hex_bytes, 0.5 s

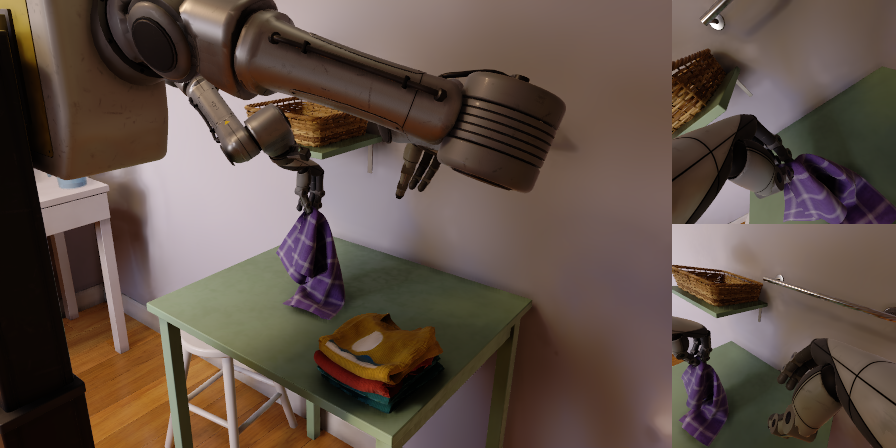R 134 329 1049, -32 92 21, 41 -7 91, 42, tips 14 22 134, 25 80 135, 6 80 135, -12 80 131. L -62 440 1218, -1 100 0, -55 0 -83, 0, tips 19 -51 131, 27 -63 136, 5 -58 135, -11 -53 131. Base. Camera 662, 0 36 93, 100 0 0

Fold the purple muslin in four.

8008008008008008009708008008008008008008008008008008008007F27A585F800800800FFF800800800800800800800800800800800800800800800
